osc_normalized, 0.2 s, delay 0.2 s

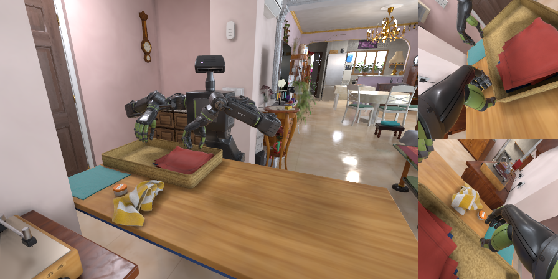R 510 -101 991, 13 -3 -99, 97 20 13, 38, tips 15 20 125, 21 73 125, 4 73 125, -13 74 122, -27 75 109. L 496 157 989, 8 2 -100, -18 98 1, 28, tips 15 -25 124, 21 -69 125, 4 -68 126, -13 -69 122, -27 -71 109. Base. Camera 1241 603 1295, -85 -43 -31, -45 89 -1

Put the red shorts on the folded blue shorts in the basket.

[-0.015, 0.007, -0.060, -0.059, 0.000, 0.169, 0.20, 0.000, 0.000, 0.000, 0.000, 0.000, 0.000, 0.000, 0.000, 0.000, 0.000, 0.000, 0.000, 0.000, 0.000, 0.000, 0.000, 0.000, 0.000, 0.000, 0.000, 0.000, 0.41, 0.000, 0.000, 0.000, 0.000, 0.000, 0.000, 0.000, 0.000, 0.000, 0.000, 0.000, 0.000, 0.000, 0.000, 0.000, 0.000, 0.000, 0.000]
